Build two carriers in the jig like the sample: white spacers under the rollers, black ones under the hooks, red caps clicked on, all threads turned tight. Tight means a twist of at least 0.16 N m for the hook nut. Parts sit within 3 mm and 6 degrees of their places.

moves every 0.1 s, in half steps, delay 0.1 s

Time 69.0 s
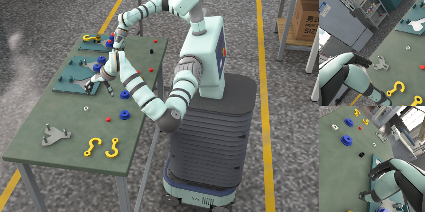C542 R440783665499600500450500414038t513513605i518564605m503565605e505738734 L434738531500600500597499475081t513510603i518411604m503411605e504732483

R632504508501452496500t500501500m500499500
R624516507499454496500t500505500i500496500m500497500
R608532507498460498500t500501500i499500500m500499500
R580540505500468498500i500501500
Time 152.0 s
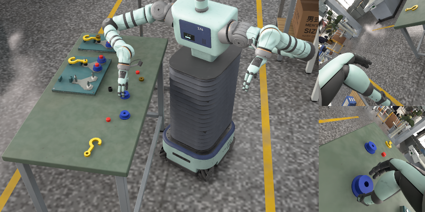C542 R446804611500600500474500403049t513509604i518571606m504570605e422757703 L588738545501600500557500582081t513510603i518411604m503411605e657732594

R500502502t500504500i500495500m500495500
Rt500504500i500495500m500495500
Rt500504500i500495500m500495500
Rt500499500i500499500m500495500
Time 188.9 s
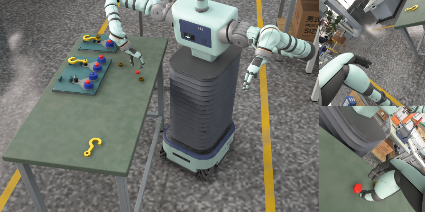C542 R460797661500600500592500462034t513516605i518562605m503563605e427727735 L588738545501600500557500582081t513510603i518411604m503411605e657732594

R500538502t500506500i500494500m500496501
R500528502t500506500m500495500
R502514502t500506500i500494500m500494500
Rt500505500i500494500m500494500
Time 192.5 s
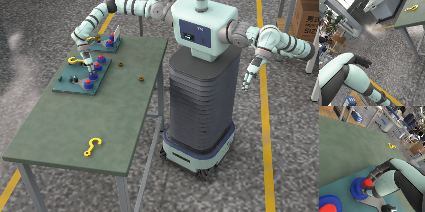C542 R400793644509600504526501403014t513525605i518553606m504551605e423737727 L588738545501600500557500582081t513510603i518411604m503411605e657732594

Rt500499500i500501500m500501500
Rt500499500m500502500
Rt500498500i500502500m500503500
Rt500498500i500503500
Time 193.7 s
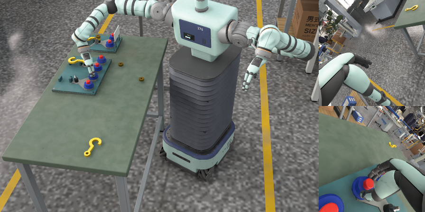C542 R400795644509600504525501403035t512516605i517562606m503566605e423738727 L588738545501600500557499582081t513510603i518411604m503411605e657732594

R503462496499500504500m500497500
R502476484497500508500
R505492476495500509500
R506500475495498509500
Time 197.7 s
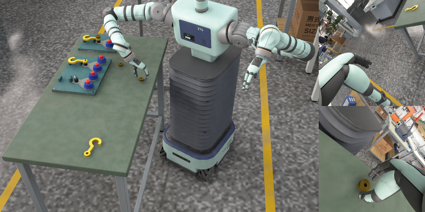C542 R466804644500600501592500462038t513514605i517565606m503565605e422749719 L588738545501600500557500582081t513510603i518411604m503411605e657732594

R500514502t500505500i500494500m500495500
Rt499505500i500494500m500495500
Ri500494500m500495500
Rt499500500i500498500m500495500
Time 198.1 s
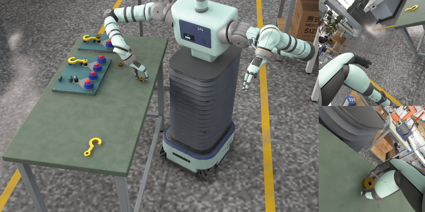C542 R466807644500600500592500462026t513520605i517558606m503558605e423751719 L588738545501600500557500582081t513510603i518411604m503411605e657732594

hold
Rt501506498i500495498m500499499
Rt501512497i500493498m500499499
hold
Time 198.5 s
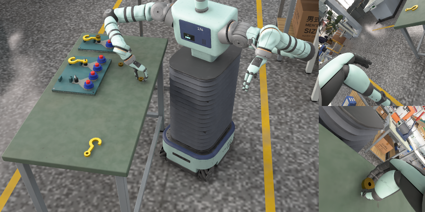C542 R466807644500600500592500462024t512520605i518556605m503556605e423751719 L588738545501600500557500582081t513510603i518411604m503411605e657732594

Rt501510498m500498499
Re509534505
Re523568511
R502498502e531584510
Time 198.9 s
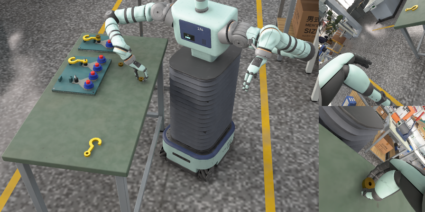C542 R466806644500600500592500462023t512521604i518556605m503557605e423754720 L588738545501600500557499582081t513510603i518411604m503411605e657732594

R502498502i500493498m500497499e536586505
Rt501511498i500492498e540586500
R500498502500500500500m501496499
R500498502
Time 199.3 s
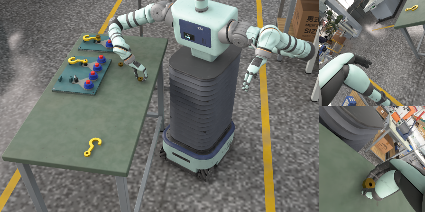C542 R465806644499600500592501461022t512522604i518555605m503557605e428766722 L588738545501600500557499582081t513510603i518411604m503411605e657732594

Rt501511497
hold
hold
R500498502
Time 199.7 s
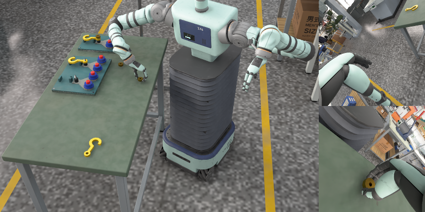C542 R465806644499600500592501461022t513522604i518555605m504557605e428766722 L588738545501600500557499582081t513510603i518411604m503411605e657732594

Re496492497
hold
Re492482497
hold
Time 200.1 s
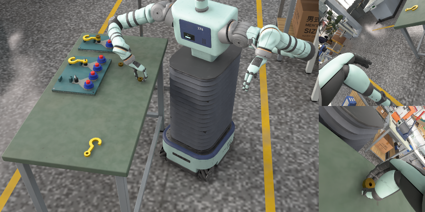C542 R465806644500600500592500461022t513522604i518555605m504557605e428765722 L588738545501600500557500582081t513510603i518411604m503411605e657732594

hold
hold
hold
Rt502508498i499495499
Re494486497
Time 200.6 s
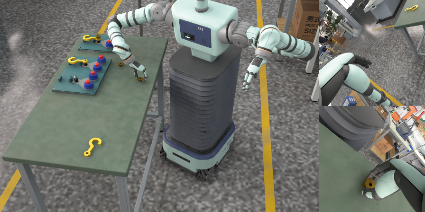C542 R465806644500600500592500461022t513522604i518555605m504557605e427763721 L588738545501600500557500582081t513510603i518411604m503411605e657732594

Re487466494
Rm500497499e483456492
hold
hold
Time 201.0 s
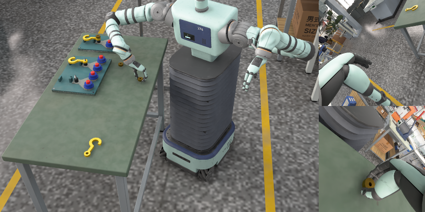C542 R465806644499600500592501461022t514522604i518556605m504557605e424756721 L588738545501600500557500582081t513510603i518411604m503411605e657732594

hold
R500474502
R500448502
R502422502
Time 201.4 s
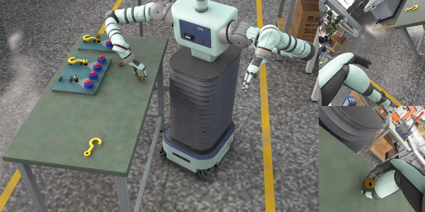C542 R465803644499600500592501461022t514522604i518556605m504557605e424754720 L588738545501600500557500582081t513510603i518411604m503411605e657732594

R502406502
R500418502t500509498m500496498
R500444502500500498500t500510498i499493498
R500472502t500511497
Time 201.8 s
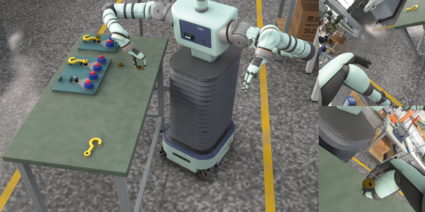C542 R465785644499600500592501461022t514522604i518556605m504556605e422743720 L588738545501600500557500582081t513510603i518411604m503411605e657732594

R500490502
hold
hold
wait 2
B501502497
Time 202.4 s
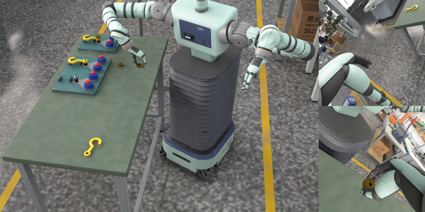C542 R465783644500600500592500461022t513522604i517555605m503557605e421741720 L588738545501600500557500582081t513510603i518411604m503411605e657732594

B506507489
B512514478
B518522466
B525529455
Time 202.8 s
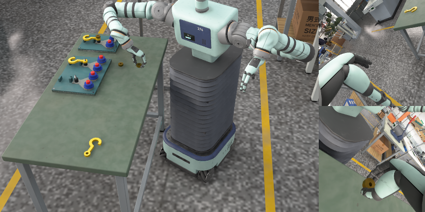C542 R464783645500600500591500458022t513522604i517555605m503557605e424741721 L584737541501600500560500580081t513510603i518411604m503411605e655732587

B530534446
B535538438
B538542432
B541545427
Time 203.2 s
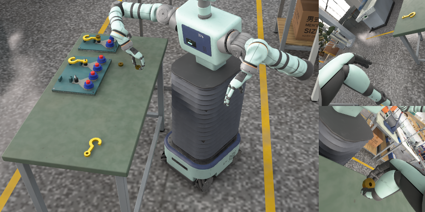C542 R463783640500600500583500444022t513522604i517555605m503557605e435741723 L565738518501600500572500570081t513510603i518411604m503411605e642732553

Rt499507499i500495499m500497499 B542546424
B543546423
B542546426
Rt500508498 B540544429
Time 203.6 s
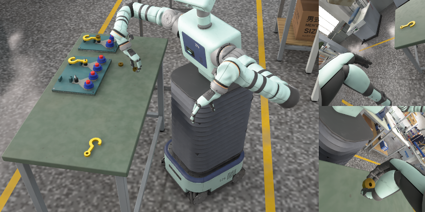C542 R460783635500600500568500426022t512521604i518555605m503557605e452741723 L531738493501600500586499551081t513510603i518411604m503411605e614732510

B537541433
B534537440
B529532449
B523525459
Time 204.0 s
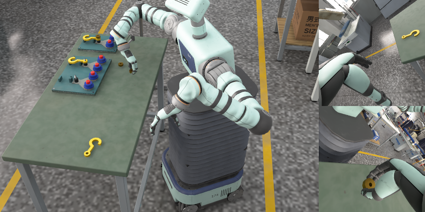C542 R456783631500600500551500414022t512521604i518555605m503557605e466741719 L496738478501600500595499532081t513510603i518411604m503411605e581732478

B517519469
B510512481
B504505492
hold
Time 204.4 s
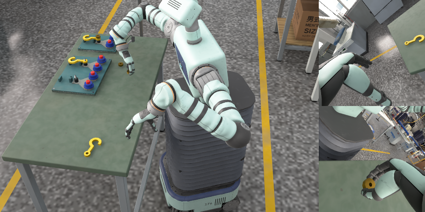C542 R453784630500600500542500409022t512521604i518555605m503557605e473741716 L478739474501600500597499523081t513510603i518411604m503411605e563732465

hold
hold
hold
R485498508500506500500
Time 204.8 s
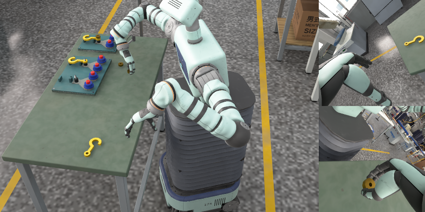C542 R454783631500600500542500409022t512521604i518555605m503557605e473741716 L478738475500600500597500523081t513510603i518411604m503411605e562732464

R467496522500512500500
R446496539500522500500
R426498552500532500500t502508498
R411498562500540502500
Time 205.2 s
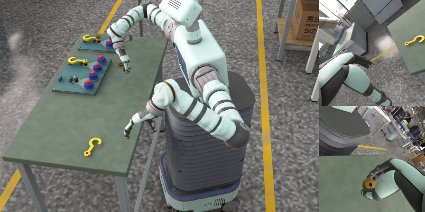C542 R446783635500600500533500406022t512521604i518555605m503557605e475739718 L478738474501600500597500523081t513510603i518411604m503411605e562732464

R402498565500546502500t502510498i500494499m501496499
R400498565502548500500t501511498i499494498
R400498565502548500500i499493498
R400496565502548502500
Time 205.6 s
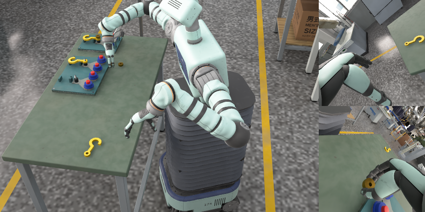C542 R425784649501600500501500400022t513522604i518555606m504557605e477737719 L478738474501600500597500523081t513510603i518411604m503411605e562732464

R400496567502550502500
R400498567502550502500
R402502563502548502500
R411508558502542502500
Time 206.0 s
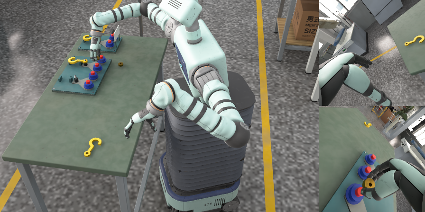C542 R403784664501600500465500406022t513521605i517555605m504557605e474739717 L478738474501600500597500523081t513510603i518411604m503411605e562732464

R422514552502536502500
R447520535502526502500
R471520518502516502500
R489510507
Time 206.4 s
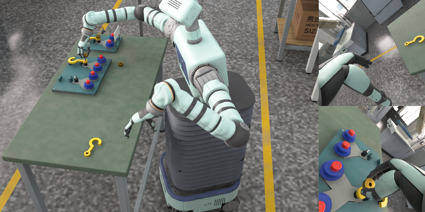C542 R386787675501600500442501419022t513521605i517555605m504557605e468743713 L478738474501600500597500523081t513510603i518411604m503411605e562732464

R500500500500502502500t500510498i500495499
Rt500508498i500496499m500497499
hold
R502498500i500495499
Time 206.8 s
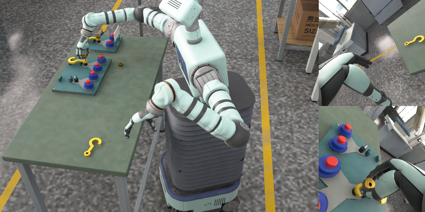C542 R385789675500600500439500421022t513521605i518555606m504557605e468744712 L478738474501600500597500523081t513510603i518411604m503411605e562732464

R502500502
R503502505
R503506505
R504510503
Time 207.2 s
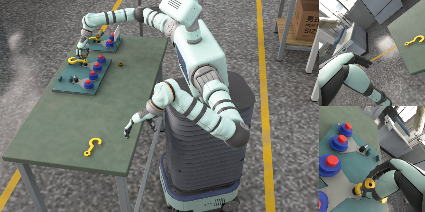C542 R385790676500600500439500421022t513521604i518555606m504557605e468744712 L478738474501600500597499523081t513510603i518411604m503411605e562732464

R502506500
hold
hold
hold
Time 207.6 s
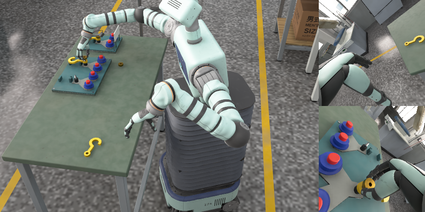C542 R385792676500600500439500421022t513521604i518555606m504557605e468745712 L478738474501600500597500523081t513510603i518411604m503411605e562732464

hold
R502502500
R502506500
R502504500
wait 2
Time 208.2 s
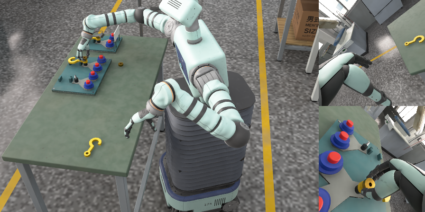C542 R385793676500600500439500421022t513521604i518555606m504557605e468746712 L478738474501600500597500523081t513510603i518411604m503411605e562732464

R502498500500522500500
R500496500500548500500t501509498
R500494500500574500500t501511498i499494499m500496499
R500496500500594500500t502512497i499494498
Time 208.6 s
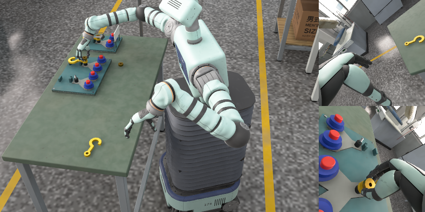C542 R385793676501600500421501439022t512521604i518555606m504557605e470744714 L478738474501600500597500523081t513510603i518411604m503411605e562732464

R500496498500602500500t502513497i499493498
R498498500500604500500m500495498
R498496502500604502500m500494498
R498496502500606502500
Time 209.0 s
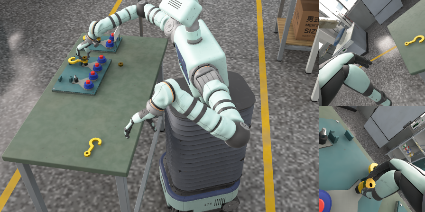C542 R384793676501600500401501511021t513522604i518554605m503557605e470738715 L478738474501600500597500523081t513510603i518411604m503411605e562732464

R497496504500606500500
R499496504502602500500t501509498i500495499m500496499
R500496502502582500500t500503500i500498500m500499500
R502496502502554498500t499500500i500501500m500501500
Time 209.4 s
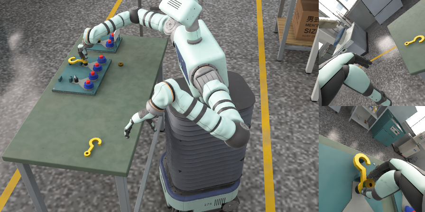C542 R383793676499600499436500576021t513522605i518554606m503557605e460742706 L478738474501600500597499523081t513510603i518411604m503411605e562732464

R506496503502508498500t500499500i500502500m500501500
R508498503500464500500t500499500i500502500m500502500
R508498503498426500500t500498500i500502500m500502500e540486544
R506498501500398498500t500496500i500506500m500504500
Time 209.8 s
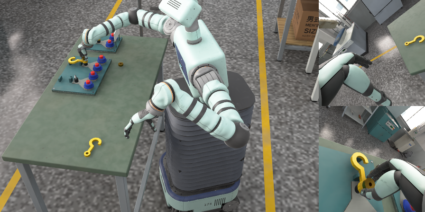C542 R384793676500600499431500573026t513520605i518557606m503559606e459743704 L478738474501600500597499523081t513510603i518411604m503411605e562732464

R504498501500388500500t500496499i500506499m500502499
R502496500498386500500t500498500m500501500
R500496502498388500500i500501500
R500496502498392502500i500499500
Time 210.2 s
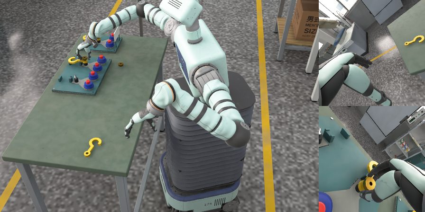C542 R385793676502600500400502498033t512516605i518563605m503562605e470738714 L478738474501600500597500523081t513510603i518411604m503411605e562732464

R500494502498394502500
R499494504498392502500t500503500i500498500m500498500
R500496502498390502500t500506500i500495500m500494500
R502498500498390502500t500506500
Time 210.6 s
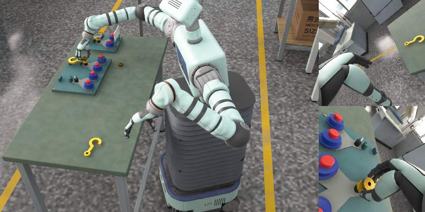C542 R384793677501600501433501426031t512518605i518561605m503560606e470742714 L478738474501600500597500523081t513510603i518411604m503411605e562732464

R502496498500408502500t500503500i500495500m500494500
R502496498500430500500t500500499i500497500m500494500
R504496501502460500500t500506498m500499499
R504496501502488500500t500511497i500495498m501499498
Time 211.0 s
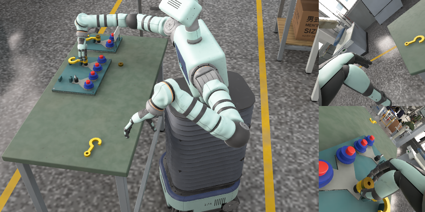C542 R384793677500600499489499401024t513519605i518558606m503554606e457748701 L478738474501600500597499523081t513510603i518411604m503411605e562732464

R504496501502516500500t501516496i499493498m501498498
R504496501500544500500t500514497
R502496502500574500500t501513497
R502496500500598500500t503512497m500496499
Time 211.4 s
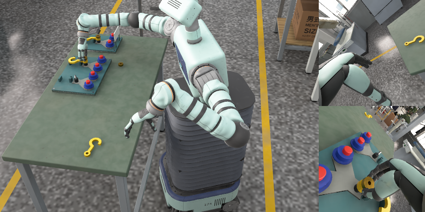C542 R384793677500600500469500405022t511522604i518558605m504556605e460748704 L478738474501600500597499523081t513510603i518411604m503411605e562732464

R502496498500608500500i500492498
R502496498500608502500
R503496496500606502500
R503496496498602502500
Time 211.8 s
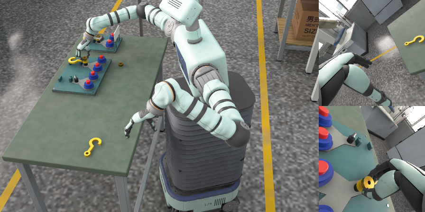C542 R384793677501600501410502456021t511523604i518558605m503555605e471740715 L478738474501600500597500523081t513510603i518411604m503411605e562732464

R501496496498604502500
R501496496500610502500
R498496498500612502500t505512497
R498496498502614502500e439518445
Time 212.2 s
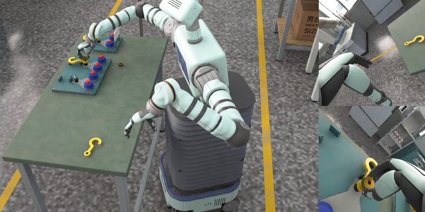C542 R385793677501600499406501535021t510523604i518557605m503555605e468738713 L478738474501600499597500523081t513510603i518411604m503411605e562732464

R498496498502600500500t503506499i500496499m500499499
R498494498502578500500t499500500i500500501m500501500
R500494500502536500500t500499500i500501500
R500496500502486500500t500499500i500502500m500501500
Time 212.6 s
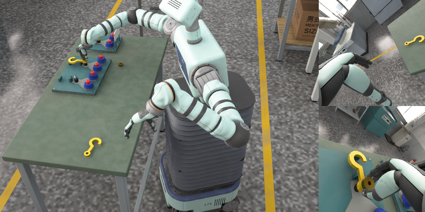C542 R384793677500600499447501585023t510521604i518558606m503556605e457741703 L478738474501600500597499523081t513510603i518411604m503411605e562732464

R502496500500444500500t501498500i500502500m500502500
R504496501500410500500t501498500i500503500m500503500
R504498501500392502500t500497500m500503500
R502498500498388502500
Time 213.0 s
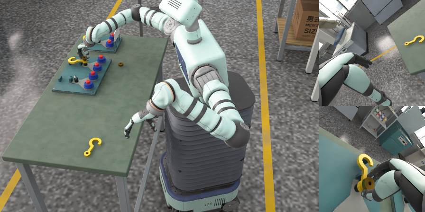C542 R384793676501600500413501549028t510519604i518561606m503559605e463740709 L478738474501600500597500523081t513510603i518411604m503411605e562732464

R502496500498390500500t501498500m500502500
R502496502498394500500t502499500
R500496502498396502500
R499496504498398502500
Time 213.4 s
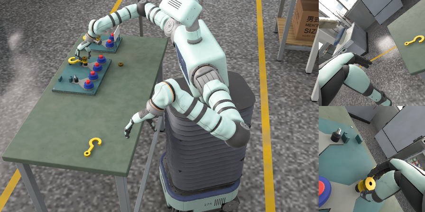C542 R385793676501600501405502469032t512517604i518561605m503561605e471737716 L478738474501600500597500523081t513510603i518411604m503411605e562732464

R501496504500394500500t501504500i499496500m500496500
R502496502500390500500t501505500i499495500m500495500
R502496498498394502500i500495500m500495500
R503498496498416502500t500501500i500500499m500495500
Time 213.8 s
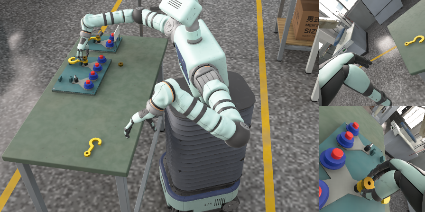C542 R384793677501600500457501410026t513520604i518559606m503558605e465745710 L478738474501600500597500523081t513510603i518411604m503411605e562732464

R502496498500442500500t500499500i500501500m500495500
R504496499502470500500m500497500
R504496501502498500500t500505499i500496500m500499499
R504496503502528498500t500511498i500493499
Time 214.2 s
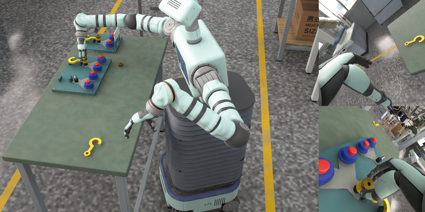C542 R384793677500600499492499400026t513518605i518559606m503554606e456748700 L478738474501600500597499523081t513510603i518411604m503411605e562732464

R504498503502556498500t500508499i500495499
R502498500500584500500t501506499m500498499e558480562
R502496500500604500500t502507499i499496499
R502496498500610502500t503508498i499495498m501497499
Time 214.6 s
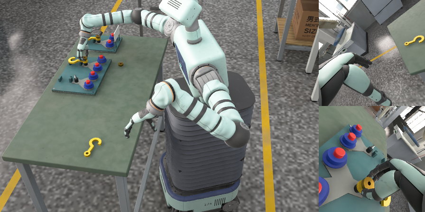C542 R384793677501600501445501417023t512521604i518557605m503555605e464746709 L478738474501600500597500523081t513510603i518411604m503411605e562732464

R502498498500608502500t503510498i499494498
R503498496498604502500t503511497i500493498m500496499
R503496496498602502500t503511497
R500498498500606502500
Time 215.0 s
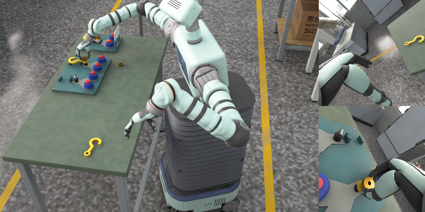C542 R385793677501600500402501482022t512522604i518557605m503555605e471736716 L478738474501600500597500523081t513510603i518411604m503411605e562732464

R500498498500612502500i499492498
R500496498502614502500
R498496500502610500500t502509498i499494499m501497499
R498496500502592500500t501503500i500498500m500499500
